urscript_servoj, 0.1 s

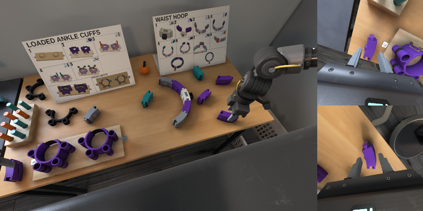R joints 90 68 -121 124 -63 -16 82, 348 -423 61, 0 0 -100, -87 50 0, 48. L joints 99 75 -126 114 -64 -8 -45, 365 500 79, 0 0 -100, 16 -99 0, 47. Torso joints 743. Head -16 58. Camera 117 -19 664, 51 -14 -85, -27 -96 0
servoj([1.5756, 1.1784, -2.1197, 2.1579, -1.1064, -0.2869, 1.4351]) # right
rq_move(144) # right
servoj([1.7307, 1.3112, -2.1982, 1.9847, -1.1180, -0.1447, -0.7820]) # left
rq_move(145) # left
set_torso([0.743])
set_head([-0.2732, 1.0133])

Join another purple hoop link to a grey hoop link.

servoj([1.5475, 1.1726, -2.1222, 2.1420, -1.0803, -0.3039, 1.4206]) # right
set_head([-0.2741, 1.0121])
